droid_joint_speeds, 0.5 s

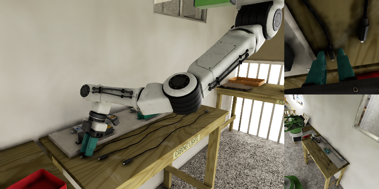R joints -74 55 79 71 -30 -82 -80, 791 380 24, 5 40 -91, -99 12 0, 24. Torso joints 556. Base. Camera 245 740 416, 59 -77 -26, -79 -61 0

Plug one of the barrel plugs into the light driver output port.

[0.01, -0.02, 0.00, -0.04, 0.02, 0.04, 0.01, 0.75, 0.000, 0.000, 0.000, 0.000]
